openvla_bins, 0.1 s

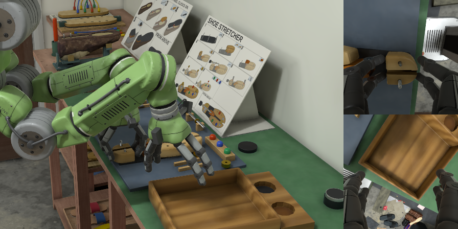R 15 125 1313, 19 85 50, 82 14 -56, 126, tips 18 -74 147, 18 74 147, -18 74 147, -18 -74 147. L -136 103 1598, -2 91 42, -93 15 -35, 59, tips 19 38 146, 18 -37 147, -18 -37 146, -18 37 146. Base. Camera 816, 2 -90 -43

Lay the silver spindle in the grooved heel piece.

128 128 128 128 128 128 255 128 128 128 128 128 128 128 128 128 128 128 128 128 128 128 128 128 128 135 128 128 128 128 128 128 128 128 128 128 128 128 128 128 128
